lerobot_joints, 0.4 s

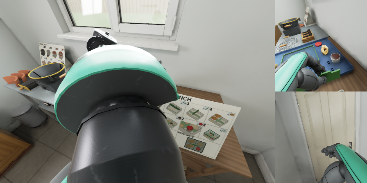R joints -11 124 37 137 53 -59 143, 470 -162 1376, 67 44 -60, 69 -66 30, 96, tips 15 -12 123, 21 106 124, 4 106 125, -13 107 122, -28 104 102. L joints 72 107 -105 110 -135 90 -8, 182 664 993, 17 42 -89, 84 -53 -9, 0, tips 15 -39 125, 24 -54 126, 6 -54 126, -9 -41 59, -21 -41 54. Torso joints 396. Base. Head 79 44. Camera 20 81 1459, 13 71 -70, 98 -19 -1
{"right_j1.pos": -11.1, "right_j2.pos": 124.2, "right_j3.pos": 37.2, "right_j4.pos": 137.0, "right_j5.pos": 52.8, "right_j6.pos": -59.3, "right_j7.pos": 143.1, "right_grip.pos": 100, "right_thumb_x.pos": 14.9, "right_thumb_y.pos": -12.0, "right_thumb_z.pos": 123.1, "right_index_x.pos": 21.1, "right_index_y.pos": 105.6, "right_index_z.pos": 124.2, "right_middle_x.pos": 3.9, "right_middle_y.pos": 106.3, "right_middle_z.pos": 125.3, "right_ring_x.pos": -12.5, "right_ring_y.pos": 106.7, "right_ring_z.pos": 121.6, "right_little_x.pos": -28.1, "right_little_y.pos": 104.3, "right_little_z.pos": 102.2, "left_j1.pos": 71.9, "left_j2.pos": 106.9, "left_j3.pos": -105.3, "left_j4.pos": 110.2, "left_j5.pos": -135.4, "left_j6.pos": 89.7, "left_j7.pos": -8.1, "left_grip.pos": 0, "left_thumb_x.pos": 15.0, "left_thumb_y.pos": -38.8, "left_thumb_z.pos": 124.9, "left_index_x.pos": 24.1, "left_index_y.pos": -53.7, "left_index_z.pos": 126.0, "left_middle_x.pos": 6.4, "left_middle_y.pos": -53.8, "left_middle_z.pos": 125.8, "left_ring_x.pos": -9.5, "left_ring_y.pos": -40.8, "left_ring_z.pos": 59.3, "left_little_x.pos": -21.2, "left_little_y.pos": -40.8, "left_little_z.pos": 53.8, "t1.pos": 396.4, "forward.pos": 0.0, "left.pos": 0.0, "turn_left.pos": 0.0, "pan.pos": 78.9, "tilt.pos": 44.0}

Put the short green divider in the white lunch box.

{"right_j1.pos": -11.1, "right_j2.pos": 124.1, "right_j3.pos": 37.2, "right_j4.pos": 137.0, "right_j5.pos": 52.8, "right_j6.pos": -59.3, "right_j7.pos": 143.0, "right_grip.pos": 100, "right_thumb_x.pos": 14.9, "right_thumb_y.pos": -12.0, "right_thumb_z.pos": 123.1, "right_index_x.pos": 21.1, "right_index_y.pos": 105.6, "right_index_z.pos": 124.3, "right_middle_x.pos": 3.9, "right_middle_y.pos": 106.3, "right_middle_z.pos": 125.3, "right_ring_x.pos": -12.6, "right_ring_y.pos": 106.7, "right_ring_z.pos": 121.6, "right_little_x.pos": -28.2, "right_little_y.pos": 104.3, "right_little_z.pos": 102.2, "left_j1.pos": 72.6, "left_j2.pos": 90.4, "left_j3.pos": -101.5, "left_j4.pos": 105.7, "left_j5.pos": -129.0, "left_j6.pos": 100.9, "left_j7.pos": -0.5, "left_grip.pos": 0, "left_thumb_x.pos": 15.9, "left_thumb_y.pos": -47.7, "left_thumb_z.pos": 122.3, "left_index_x.pos": 23.1, "left_index_y.pos": -49.6, "left_index_z.pos": 124.6, "left_middle_x.pos": 5.9, "left_middle_y.pos": -50.2, "left_middle_z.pos": 123.9, "left_ring_x.pos": -9.6, "left_ring_y.pos": -41.0, "left_ring_z.pos": 59.2, "left_little_x.pos": -20.9, "left_little_y.pos": -40.8, "left_little_z.pos": 53.7, "t1.pos": 396.4, "forward.pos": 0.2, "left.pos": 0.0, "turn_left.pos": 0.0, "pan.pos": 78.8, "tilt.pos": 44.0}
